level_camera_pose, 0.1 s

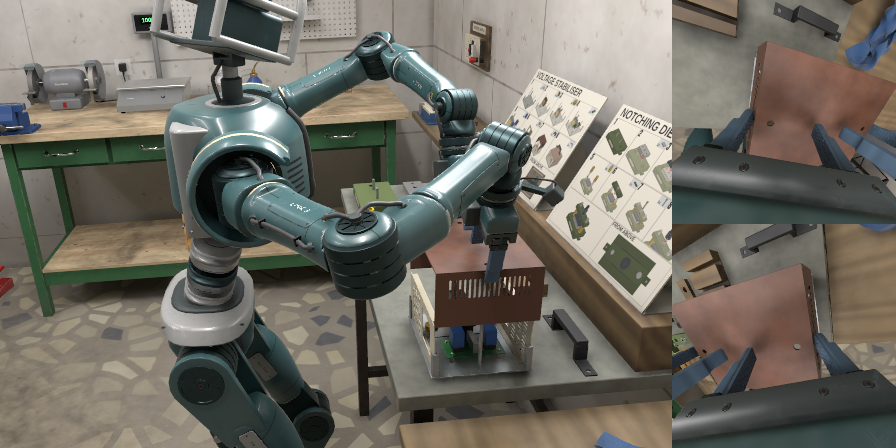R 222 457 942, -2 95 30, 7 30 -95, 82. L 212 456 1087, 3 96 -29, 9 -29 -95, 82. Base. Camera 1524, -2 38 92, 100 4 0
R555614486498595530507530405082 L553614522503596471509471405082 B500500500

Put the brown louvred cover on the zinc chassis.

R555621488498594534507534406080 L553620519504594466508466406080
